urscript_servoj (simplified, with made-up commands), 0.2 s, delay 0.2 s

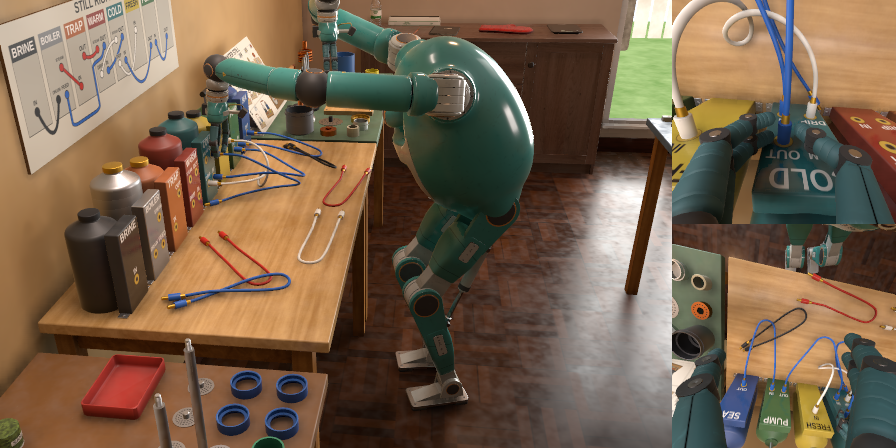R joints 113 72 -40 128 125 -111 1, 327 -176 300, 0 0 -100, 0 100 0, 126, tips 0 -75 146, 12 74 147, -12 74 147. L joints 118 25 -75 40 90 -89 -62, 666 26 141, 9 -1 -100, 22 98 1, 21, tips 0 20 145, 12 -18 146, -12 -18 147. Torso joints 403. Base. Camera 524 1862 821, -9 -89 -45, -99 11 -2
right: servoj([1.9671, 1.2642, -0.7010, 2.2317, 2.1791, -1.9415, 0.0239])
right: rq_move(0)
right: set_thumb([0.000, -0.075, 0.146])
right: set_index([0.012, 0.074, 0.147])
right: set_middle([-0.012, 0.074, 0.147])
left: servoj([2.0526, 0.4303, -1.3054, 0.6971, 1.5753, -1.5564, -1.0824])
left: rq_move(213)
left: set_thumb([0.000, 0.020, 0.145])
left: set_index([0.012, -0.018, 0.146])
left: set_middle([-0.012, -0.018, 0.147])
set_torso([0.403])
set_base([0.000, 0.000, 0.0000])

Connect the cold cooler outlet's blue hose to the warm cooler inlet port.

left: servoj([2.0537, 0.4364, -1.3034, 0.7079, 1.5763, -1.5587, -1.0773])
left: rq_move(200)
left: set_thumb([0.000, 0.023, 0.145])
left: set_index([0.012, -0.022, 0.146])
left: set_middle([-0.012, -0.022, 0.147])
set_base([0.000, 0.000, 0.0003])
